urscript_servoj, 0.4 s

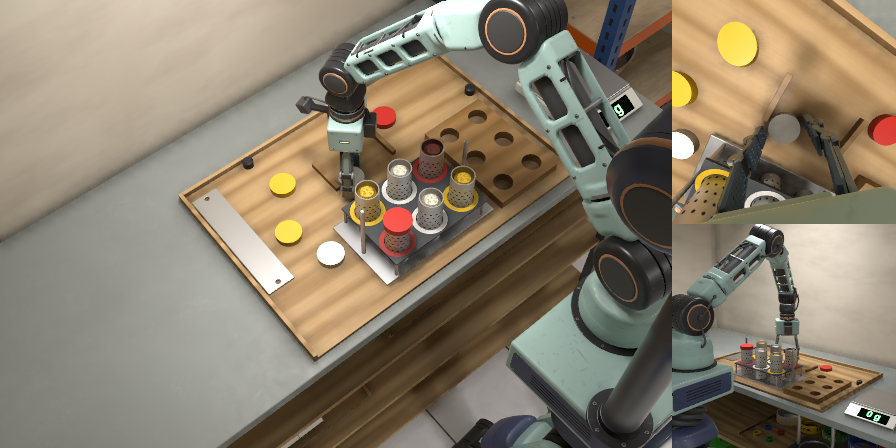R joints 7 50 24 87 -25 48 -19, 584 81 32, 0 -1 -100, 70 -72 0, 65. Torso joints 403. Base. Camera -191 656 1286, 46 -32 -83, -62 -78 -5
servoj([0.1291, 0.8739, 0.4118, 1.5260, -0.4331, 0.8371, -0.3275])
rq_move(134)
set_torso([0.403])
set_base([0.000, 0.000, 0.0000])

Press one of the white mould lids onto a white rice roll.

servoj([0.1273, 0.8761, 0.4117, 1.5224, -0.4328, 0.8390, -0.3273])
rq_move(186)
